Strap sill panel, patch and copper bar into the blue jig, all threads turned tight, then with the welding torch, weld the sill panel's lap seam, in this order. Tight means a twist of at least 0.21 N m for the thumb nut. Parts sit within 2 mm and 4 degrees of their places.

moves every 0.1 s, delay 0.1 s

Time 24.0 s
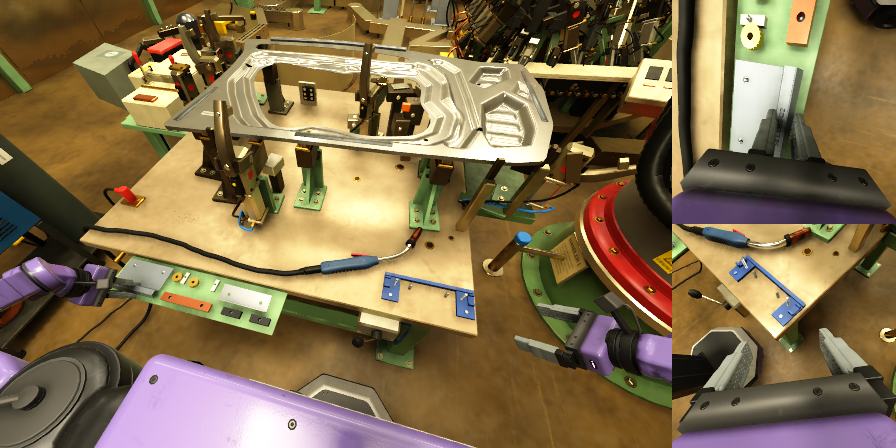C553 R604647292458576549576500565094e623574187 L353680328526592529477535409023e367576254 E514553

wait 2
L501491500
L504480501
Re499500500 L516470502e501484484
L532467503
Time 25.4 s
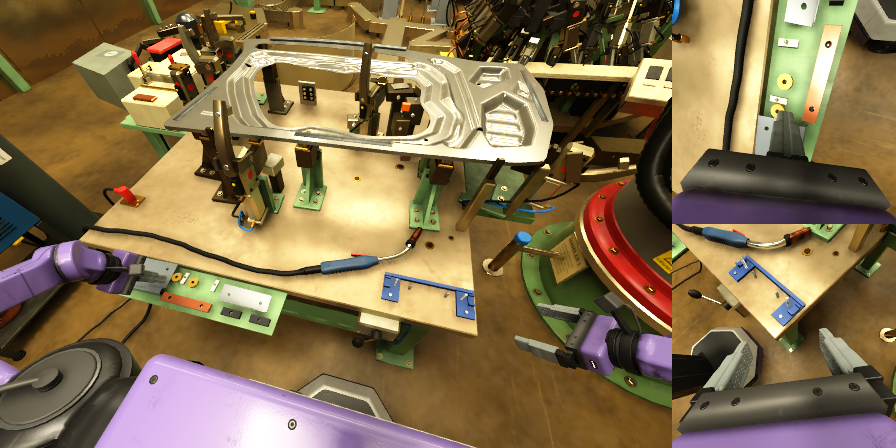C553 R604647292458576549576500565094e623574187 L381665329525592528477534409000e368566244 E514553

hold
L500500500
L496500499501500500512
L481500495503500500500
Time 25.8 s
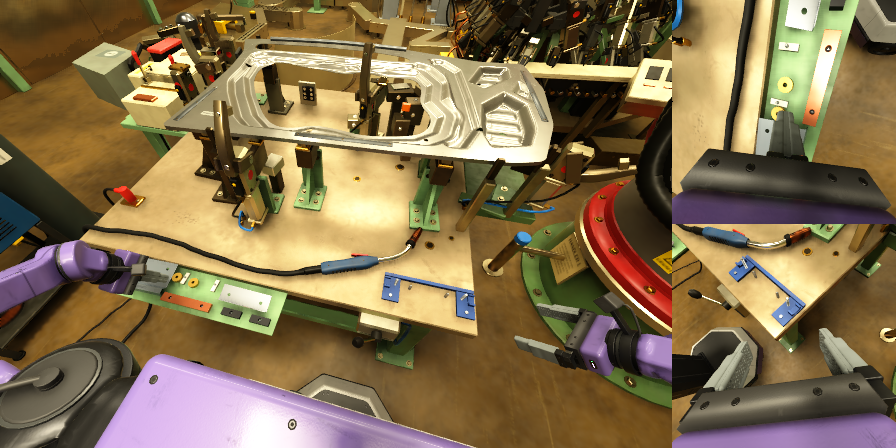C553 R604647292458576549576500565094e623574187 L381665329526592528477535409008e368567244 E514553

L464500490505500499516
L451500486507499498500
L446501484508499498512
L444501484508499498500
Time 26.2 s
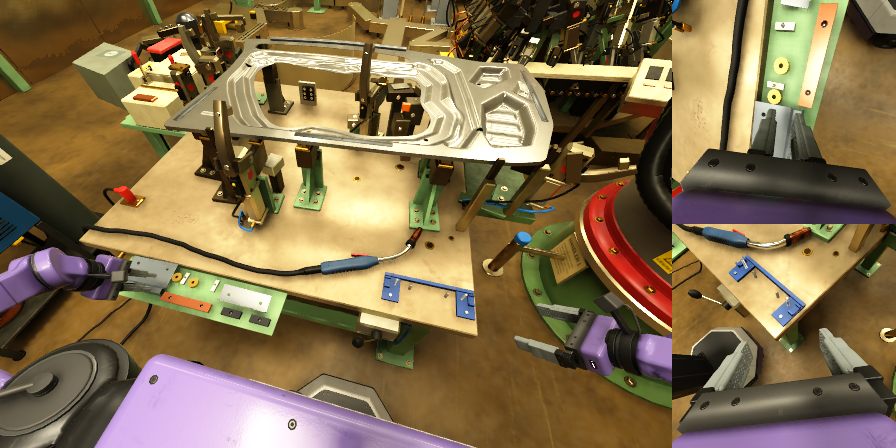C553 R604647292458576549576500565094e623574187 L369665326527590534478540411036e369569239 E514553

L447501484508500499500e502515487
L458501488e501509494
L471501491e500507498
L483500495e500505499
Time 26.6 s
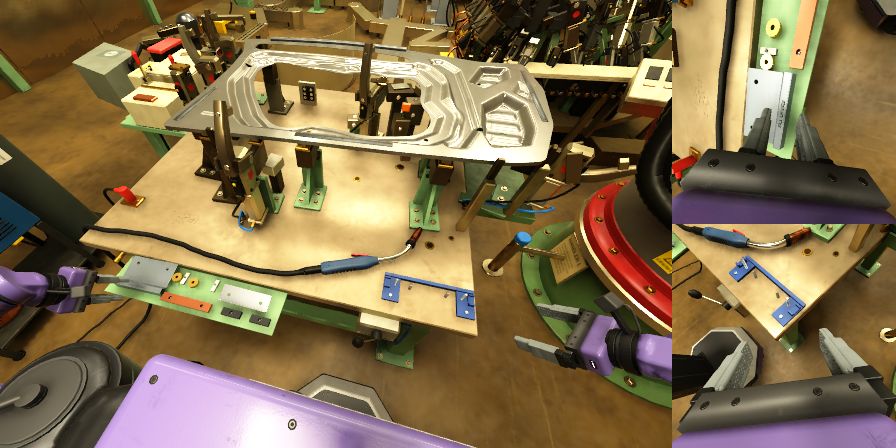C553 R604647292458576549576500565094e623574187 L355665322528587540478546414036e370572236 E514553

L491500497e500502500
hold
hold
hold
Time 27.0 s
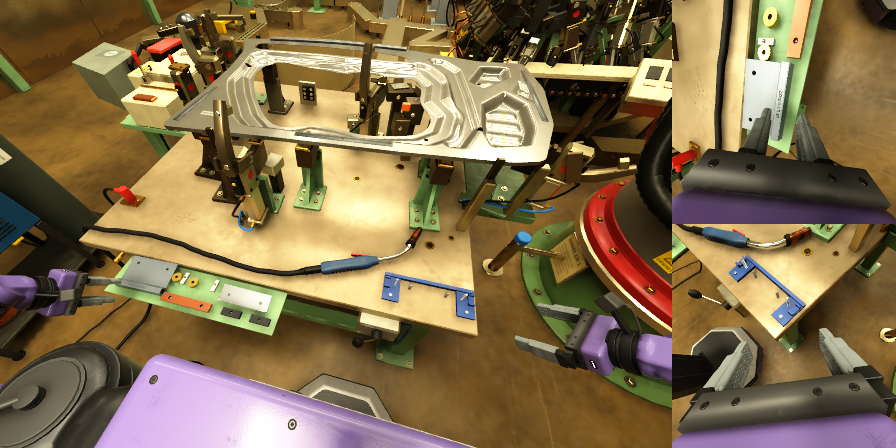C553 R604646292458576549576500565094e623574187 L352665321528587541478547414036e370573235 E514553

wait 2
L504510508497497504497
L507520515493494509500
L510527520491493512500
L510529521491493512500
